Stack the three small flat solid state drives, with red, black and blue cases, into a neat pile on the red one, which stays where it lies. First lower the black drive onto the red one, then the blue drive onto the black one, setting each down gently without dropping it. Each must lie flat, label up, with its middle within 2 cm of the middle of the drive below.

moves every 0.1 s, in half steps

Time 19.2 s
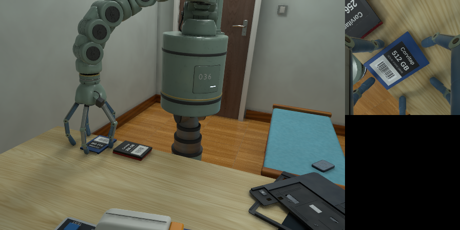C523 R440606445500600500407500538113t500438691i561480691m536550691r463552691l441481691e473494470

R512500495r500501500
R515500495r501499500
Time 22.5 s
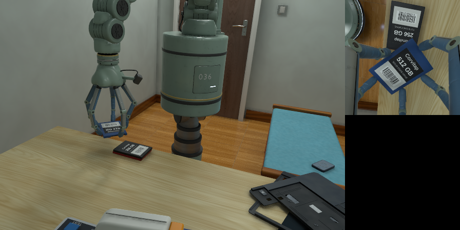C523 R456590439499600500408499462075t500456692i554482691m525535691r474535691l445482691e479475470

R540500486501444498500i494501500m498495499l506500500
R539498483498444499500i494500500m498495499l506500500
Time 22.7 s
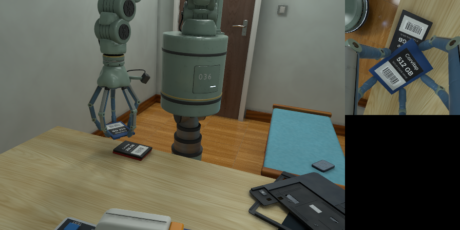C523 R461590437499600501421500439074t500456692i554482691m525535692r474535691l445482692e481474468

R541500484498444499500i494500500m498496499l506500500
R543502485501446498500i494500499m498496499l506500499
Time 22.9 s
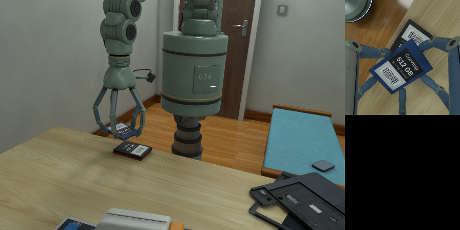C523 R465590436499600500435500424074t500456692i554482692m525535691r474535691l445482692e483473467

R539504483501448498500i494500499m498496499r501497499l506500499
R531508486498462499500i494500499m498496499l506500499
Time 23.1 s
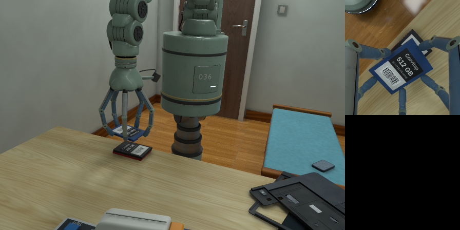C523 R469590435500600501448500415074t500456692i554482691m525535691r474535691l445482691e485473465

R524512491498480499500i494500500m498496499l506500500
R515510495i494500500m498496499r501497500l506500500
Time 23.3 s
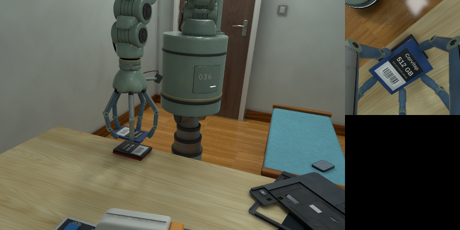C523 R472592433500600500459500409074t500456692i554482691m525535691r474535691l445482691e487473464

R505504499501498498500i494500500m498496499r501497500l506500500
Ri494500500m499496500r501497500l506500500
